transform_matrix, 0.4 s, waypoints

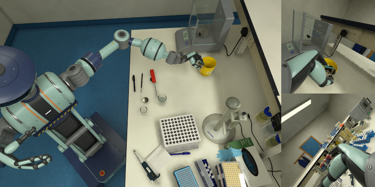R 364 -58 1456, 14 98 -13, 99 -14 -2, 96, tips 15 -12 123, 21 106 124, 4 106 125, -13 107 122. L 430 857 1050, 75 25 -61, 31 -95 -1, 19, tips 15 -24 124, 14 -71 125, 6 -45 63, -10 -43 56. Camera 760 98 2094, -39 29 -88, 70 71 -7
right matrix: 0.037 0.990 0.138 0.364 0.130 -0.142 0.981 -0.058 0.991 -0.019 -0.134 1.456; gripper: 0.096; thumb: 0.015 -0.012 0.123; index: 0.021 0.106 0.124; middle: 0.004 0.106 0.125; ring: -0.013 0.107 0.122
left matrix: 0.584 0.307 0.751 0.430 0.181 -0.952 0.248 0.857 0.791 -0.009 -0.611 1.050; gripper: 0.019; thumb: 0.015 -0.024 0.124; index: 0.014 -0.071 0.125; middle: 0.006 -0.045 0.063; ring: -0.010 -0.043 0.056

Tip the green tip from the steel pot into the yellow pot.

right matrix: 0.037 0.990 0.138 0.365 0.129 -0.141 0.982 -0.058 0.991 -0.019 -0.133 1.456
left matrix: 0.589 0.265 0.764 0.424 0.158 -0.964 0.213 0.916 0.793 -0.005 -0.609 1.051; gripper: 0.003; thumb: 0.018 -0.051 0.115; index: 0.019 -0.044 0.116; middle: 0.006 -0.044 0.063; ring: -0.011 -0.042 0.056
